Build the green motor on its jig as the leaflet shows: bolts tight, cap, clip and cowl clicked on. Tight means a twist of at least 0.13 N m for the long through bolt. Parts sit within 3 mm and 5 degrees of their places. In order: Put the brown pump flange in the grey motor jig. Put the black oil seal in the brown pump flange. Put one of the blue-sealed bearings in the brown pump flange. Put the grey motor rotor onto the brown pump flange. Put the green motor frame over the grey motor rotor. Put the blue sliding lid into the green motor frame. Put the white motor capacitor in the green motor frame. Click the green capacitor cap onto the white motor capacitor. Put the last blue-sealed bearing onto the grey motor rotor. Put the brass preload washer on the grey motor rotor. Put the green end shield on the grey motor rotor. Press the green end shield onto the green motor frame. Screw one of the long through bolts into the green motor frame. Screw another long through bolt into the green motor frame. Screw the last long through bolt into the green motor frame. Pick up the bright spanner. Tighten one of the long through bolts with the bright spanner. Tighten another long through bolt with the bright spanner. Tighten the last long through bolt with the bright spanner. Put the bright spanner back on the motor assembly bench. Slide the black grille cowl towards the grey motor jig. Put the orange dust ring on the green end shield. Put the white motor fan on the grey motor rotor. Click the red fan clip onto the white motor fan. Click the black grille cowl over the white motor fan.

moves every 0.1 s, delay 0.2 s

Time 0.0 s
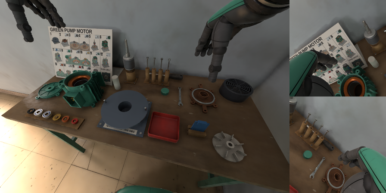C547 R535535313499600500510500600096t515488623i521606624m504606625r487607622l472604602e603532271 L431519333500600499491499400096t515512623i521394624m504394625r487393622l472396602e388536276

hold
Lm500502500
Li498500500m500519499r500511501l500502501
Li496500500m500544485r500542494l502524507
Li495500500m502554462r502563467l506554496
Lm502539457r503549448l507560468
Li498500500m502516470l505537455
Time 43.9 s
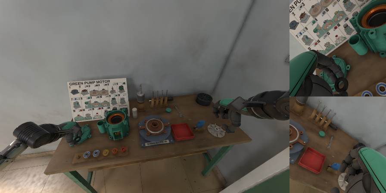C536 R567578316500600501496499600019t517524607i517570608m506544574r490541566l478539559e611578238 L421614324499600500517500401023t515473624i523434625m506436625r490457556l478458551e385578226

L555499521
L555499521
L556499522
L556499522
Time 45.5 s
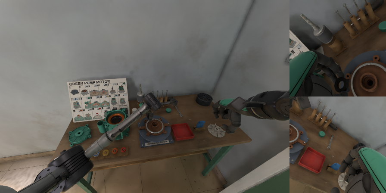C536 R567578316500600501496499600019t517524607i517570608m506544574r490541566l478539559e611579237 L507616359498600500516500401023t515473624i523434625m506436625r490457556l478458551e445588286

L504533502
L499527500
L499516500
L499506500
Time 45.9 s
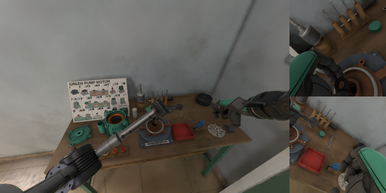C536 R567578316500600500496499600019t517524607i517570608m506544574r490541566l478539559e611579237 L512626361498600500516500401023t515473624i523434625m506436625r490457556l478458551e449588285

hold
hold
hold
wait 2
L499500500
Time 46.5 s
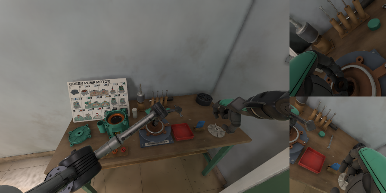C536 R567578316500600500496499600019t517524607i517570608m506544574r490541566l478539559e611579237 L511629361499600500516501401023t515473624i523434625m506436625r490457556l478458551e449589284

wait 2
L500500500
hold
Lt500488497i500507498m500505499
L500501500
L500503500
L500505499
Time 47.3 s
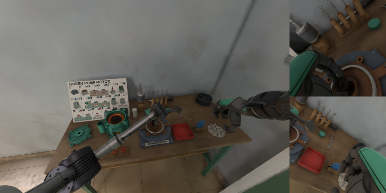C536 R567578316500600501496499600019t517524607i517570608m506544574r490541566l478539559e611579237 L511629361499600501516501401023t515473624i524434625m506436626r490457556l478458551e449589284

L500506499
L500506499t501492498i499504499m500504498
L500506500
L500506500
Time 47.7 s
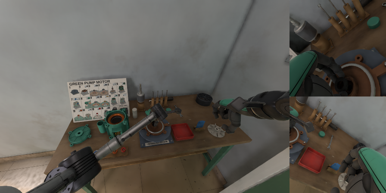C536 R567578316500600501496499600019t517524607i517570608m506544574r490541566l478539559e611579237 L511631361499600500516501401023t514473624i525435625m506436626r490457556l478458551e449590283

L500506500
L500499500t502489498i499504499
Lm500503500
hold
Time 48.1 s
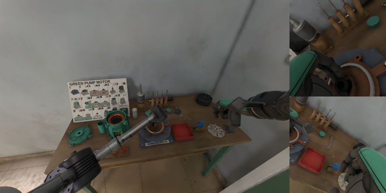C536 R567578316500600501496499600019t517524607i517570608m506544574r490541566l478539559e611579238 L511632361499600501516501401023t515474624i524435625m506436625r490457556l478458551e449590283

L500500500t501490498
hold
hold
Lt501495499i499503499m500502499
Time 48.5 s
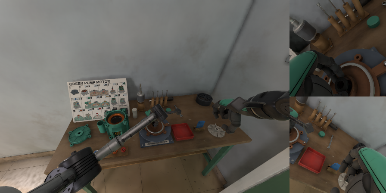C536 R567578316500600501496499600019t517524607i517570608m506544574r490541566l478539559e611579238 L511632361499600501516501401023t515473624i524434625m506436626r490457556l478458551e449590283

Lt500499500i500501500m500501500
Lt500501500i500499500m500499500
Lt500501500i500498500m500498500
Lt500502500i500497500m500497500
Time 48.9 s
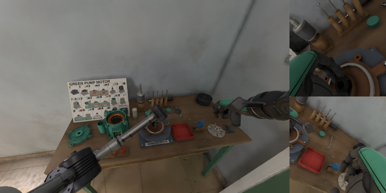C536 R567578316500600501496499600019t517524607i517570608m506544574r490541566l478539559e611579237 L511632361499600501516501401025t515475625i524434625m506436626r490457556l478458551e449590283

Lm500497500
L500500500i500499500m500497501
Lm500497501
hold
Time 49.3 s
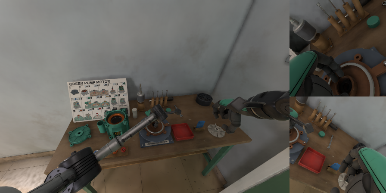C536 R567578316500600501496499600019t517524607i517570608m506544574r490541566l478539559e611579238 L511632361499600501516501401030t515477625i524431625m506433626r490457556l478458551e449590283

hold
L499485499t500503500i500496500m500491500r500501502l500501501
L495471496t500509500i500491500m500484499r500502504l500501503
L481470485500498500500t500508500i500491500m500489499r500503505l500501503
L465483473499496500500m500497500r500501506l501501506
L456493465499495500500r500501504
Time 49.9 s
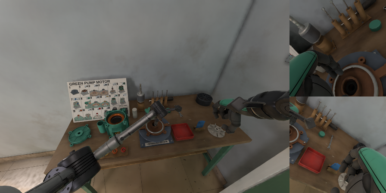C536 R567578316500600500496500600019t517524607i517570608m506544574r490541566l478539559e611579237 L509624358499600501517501401047t515484625i524423625m506419625r490459560l478460554e446590283

L454497464499495500500m500502500r500500504l500500503e457513477
L455499463499495500500l500500502e456509475
L455500464499495500500r500500502
L454499464499495500500
